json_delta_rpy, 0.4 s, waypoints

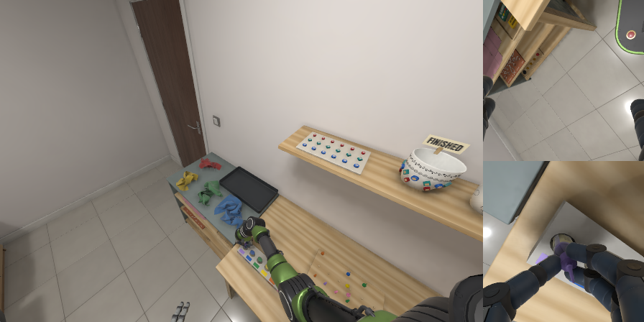R 520 -37 859, -1 -9 -100, -8 -99 9, 2, tips 0 -10 144, 12 11 146, -12 8 146. L 167 212 1011, 48 -5 -88, -87 8 -48, 126, tips 0 75 145, 12 -74 147, -12 -74 147. Base. Camera 117 -2 1845, 76 -3 -65, -4 -100 0

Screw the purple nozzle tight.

{"right": {"position": {"x": -1.1, "y": 0.6, "z": 0.4}, "rotation": {"roll": 0.0, "pitch": -0.1, "yaw": 0.8}, "grip": 0.21, "thumb": {"thumb_x": 0.0, "thumb_y": -16.1, "thumb_z": 1.0}, "index": {"index_x": 0.0, "index_y": 14.1, "index_z": 1.1}, "middle": {"middle_x": 0.0, "middle_y": 16.5, "middle_z": 1.1}}, "left": {"position": {"x": -0.1, "y": 0.0, "z": 0.0}}, "base": {"forward": -0.1, "left": 0.0, "turn_left": 0.0}}
